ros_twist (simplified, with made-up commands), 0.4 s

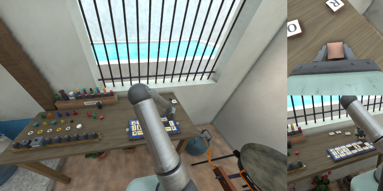R 585 -188 25, 46 -40 -79, -55 -83 10, 49. Camera 17 138 703, 77 -11 -63, -14 -99 0

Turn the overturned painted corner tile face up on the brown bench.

twist: {linear: {x: -0.002, y: -0.001, z: 0.053}, angular: {x: 0.04, y: 0.04, z: -0.03}}
gripper: {position: 0.038}
